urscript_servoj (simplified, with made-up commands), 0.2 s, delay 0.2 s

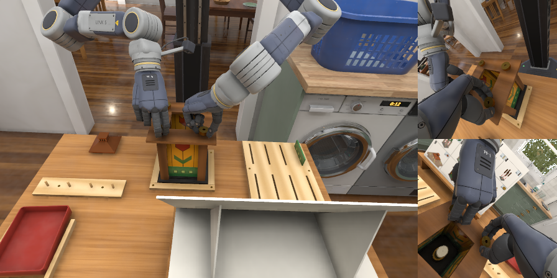R joints 34 48 -84 99 22 -74 46, 502 -52 189, 0 -1 -100, 97 23 0, 18, tips 15 30 124, 24 63 125, 7 64 124, -10 40 61, -21 39 55. L joints 18 68 -80 52 103 -88 -97, 504 58 188, 0 1 -100, 60 80 1, 18, tips 14 -30 124, 24 -64 125, 6 -63 125, -10 -40 61, -20 -39 55. Torso joints 755. Base. Camera 973 46 577, -74 4 -67, 0 100 6
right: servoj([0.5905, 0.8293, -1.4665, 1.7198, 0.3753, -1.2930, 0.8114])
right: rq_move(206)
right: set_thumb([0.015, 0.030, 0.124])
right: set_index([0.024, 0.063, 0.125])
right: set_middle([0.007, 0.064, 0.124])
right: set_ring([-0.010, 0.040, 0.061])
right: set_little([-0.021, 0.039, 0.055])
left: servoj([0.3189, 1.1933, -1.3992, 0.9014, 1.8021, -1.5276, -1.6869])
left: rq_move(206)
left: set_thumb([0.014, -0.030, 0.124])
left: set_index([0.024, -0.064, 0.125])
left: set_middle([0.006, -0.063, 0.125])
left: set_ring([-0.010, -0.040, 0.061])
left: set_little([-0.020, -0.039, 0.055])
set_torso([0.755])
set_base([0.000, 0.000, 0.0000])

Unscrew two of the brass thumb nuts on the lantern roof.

right: servoj([0.6982, 1.0197, -1.5286, 1.5533, 1.1403, -0.9616, -0.2031])
right: rq_move(246)
right: set_thumb([0.017, 0.049, 0.118])
right: set_index([0.023, 0.053, 0.121])
right: set_middle([0.006, 0.055, 0.121])
right: set_ring([-0.010, 0.041, 0.058])
right: set_little([-0.021, 0.041, 0.052])
left: servoj([0.6228, 1.0904, -1.4845, 1.3443, 1.5568, -1.0805, -0.8654])
left: rq_move(245)
left: set_thumb([0.018, -0.049, 0.118])
left: set_index([0.023, -0.057, 0.123])
left: set_middle([0.006, -0.054, 0.122])
left: set_ring([-0.010, -0.041, 0.057])
left: set_little([-0.021, -0.040, 0.052])
set_base([0.000, 0.000, 0.0002])
